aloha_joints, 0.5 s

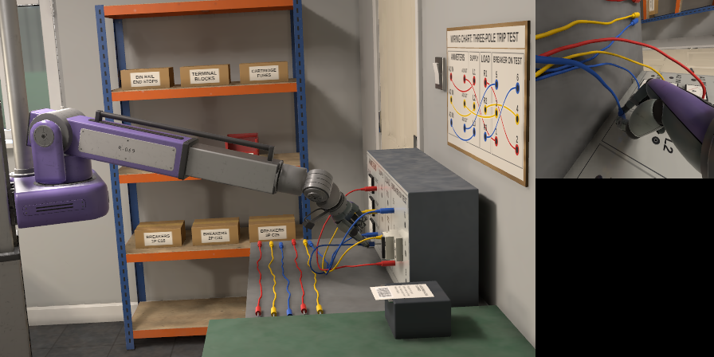R joints 30 77 210 45 -55 -139, 775 -299 865, 59 -34 -73, 32 93 -17, 0, tips 16 40 121, 16 64 122, 7 33 73, -8 30 66, -17 30 59. Torso joints 697. Base. Camera -71 -1974 1391, 32 93 -18, 94 -34 -5
[0.524, 1.345, 0.210, 0.790, -0.960, -2.417, 0.00, 0.016, 0.040, 0.121, 0.016, 0.064, 0.122, 0.007, 0.033, 0.073, -0.008, 0.030, 0.066, -0.017, 0.030, 0.059, 0.697, 0.000, 0.000, 0.000]

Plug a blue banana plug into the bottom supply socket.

[0.523, 1.347, 0.218, 0.794, -0.958, -2.422, 0.00, 0.017, 0.048, 0.119, 0.017, 0.057, 0.121, 0.007, 0.033, 0.073, -0.008, 0.030, 0.065, -0.016, 0.031, 0.060, 0.697, 0.000, 0.000, 0.000]
